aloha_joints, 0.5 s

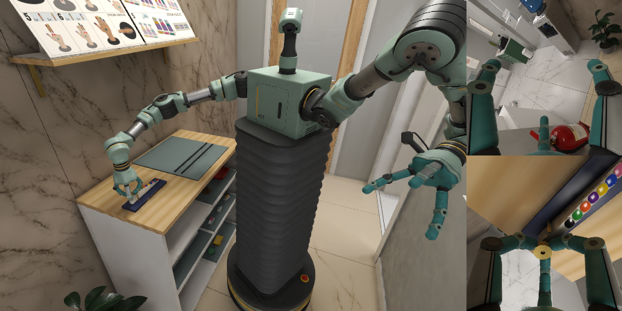R joints 77 32 -99 55 -114 84 45, 612 -308 57, 0 0 -100, -69 72 0, 21, tips 0 -20 132, 15 8 131, -15 10 132. L joints 147 36 85 130 34 131 33, 249 524 392, 90 -13 -41, -26 -92 -30, 142, tips 0 82 147, 71 -41 147, -71 -41 147. Torso joints 498. Base. Camera 761 601 732, -53 -68 -51, -78 63 -1
[2.560, 0.624, 1.490, 2.264, 0.601, 2.288, 0.576, 1.00, 0.000, 0.082, 0.147, 0.071, -0.041, 0.147, -0.071, -0.041, 0.147, 1.348, 0.558, -1.730, 0.951, -1.989, 1.465, 0.790, 0.15, 0.000, -0.020, 0.132, 0.015, 0.008, 0.131, -0.015, 0.010, 0.132, 0.498, 0.000, 0.000, 0.000]

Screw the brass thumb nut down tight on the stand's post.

[2.558, 0.623, 1.491, 2.264, 0.602, 2.289, 0.577, 1.00, 0.000, 0.082, 0.147, 0.071, -0.041, 0.147, -0.071, -0.041, 0.147, 1.306, 0.545, -1.623, 0.924, -2.093, 1.528, 1.945, 0.04, 0.000, -0.012, 0.128, 0.005, 0.004, 0.125, -0.006, -0.001, 0.124, 0.498, 0.000, 0.000, 0.000]
